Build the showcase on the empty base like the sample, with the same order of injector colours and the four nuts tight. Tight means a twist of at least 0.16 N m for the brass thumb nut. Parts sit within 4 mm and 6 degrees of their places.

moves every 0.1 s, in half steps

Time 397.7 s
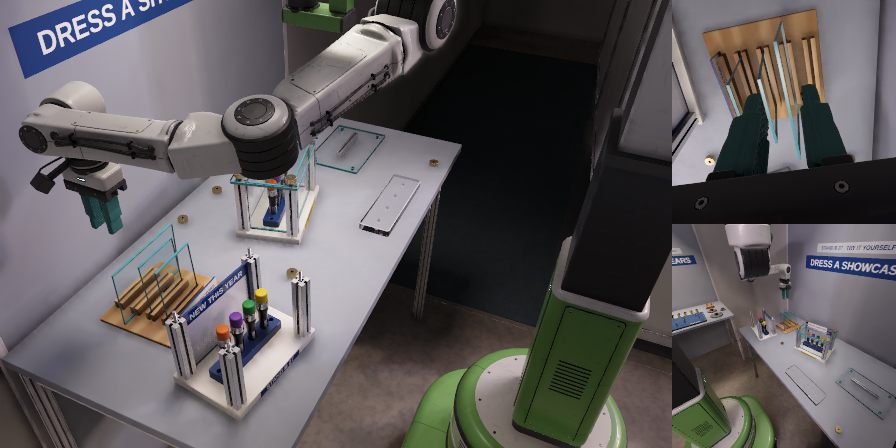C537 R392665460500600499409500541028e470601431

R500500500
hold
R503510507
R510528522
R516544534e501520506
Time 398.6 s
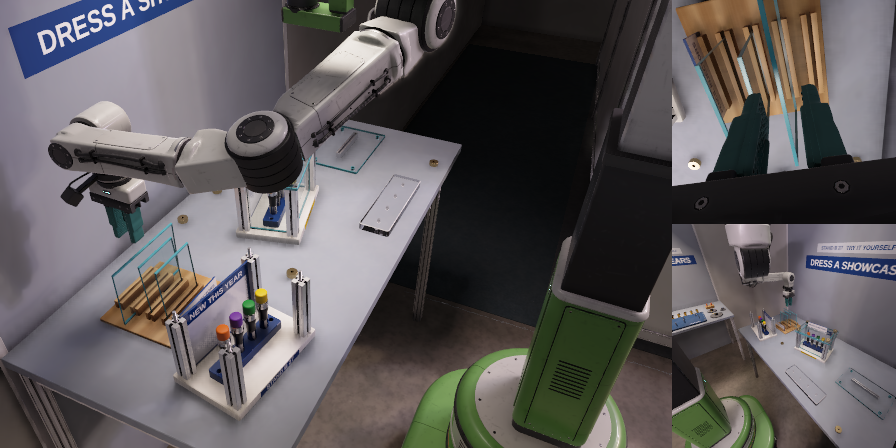C537 R397680471500600500409500541028e470610434

R512566525500500500500
R505564515
R503552507e497520512
R501534502
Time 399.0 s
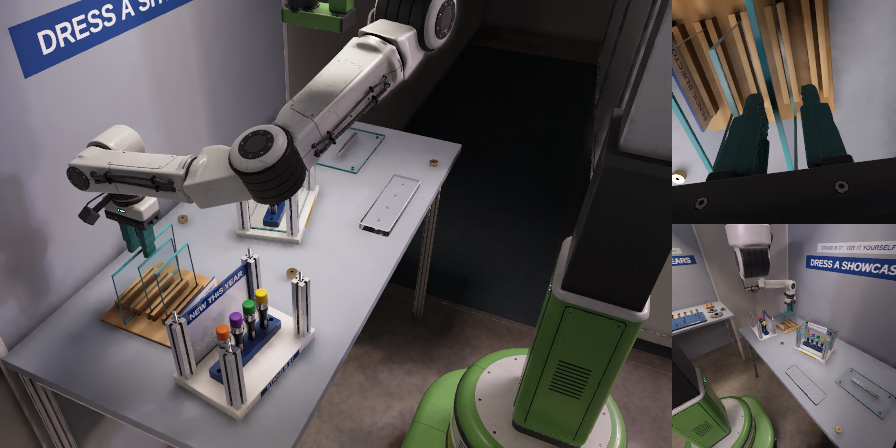C537 R399693475500600500409500541028e470616438

hold
hold
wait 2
R502500499500500500472
hold
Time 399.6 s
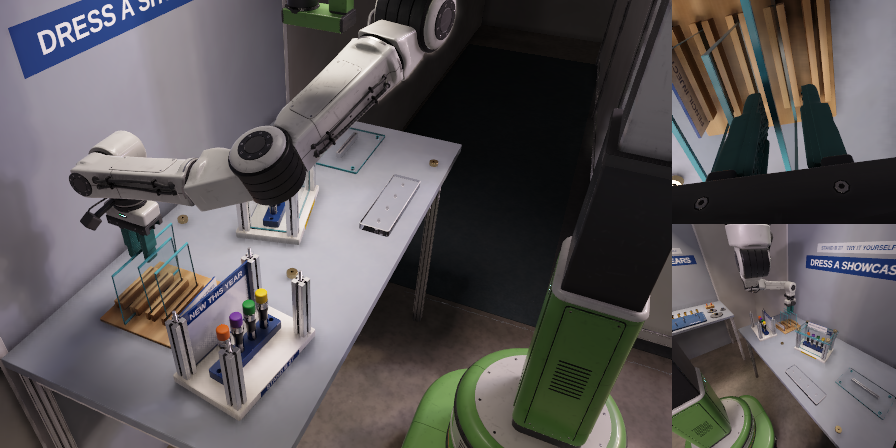C537 R399695475500600500409500541028e470617438

R500500500
hold
hold
hold
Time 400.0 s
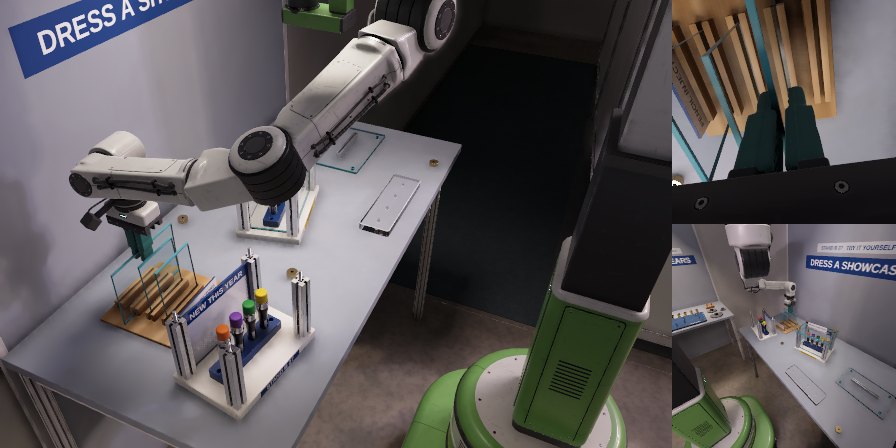C537 R399695475500600500409500541005e470617438

hold
hold
R500494500
R500470500
